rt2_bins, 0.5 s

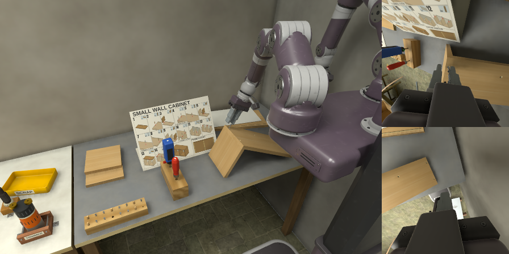R 382 -274 1118, -1 -1 -100, -20 -98 1, 0. L 491 102 1014, 1 45 -89, -5 -89 -45, 20. Base. Camera -338 649 1659, 76 -31 -57, -39 -92 -2

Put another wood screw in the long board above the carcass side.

0 128 128 128 128 128 128 255 121 213 160 91 156 33 201 128 128 128
